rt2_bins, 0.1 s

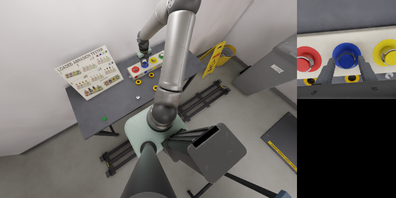R 506 -171 90, 0 0 -100, 1 -100 0, 46. Base. Camera -20 120 755, 31 -20 -93, -53 -85 0

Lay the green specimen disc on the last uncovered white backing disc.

0 126 131 135 128 128 128 148 128 128 128
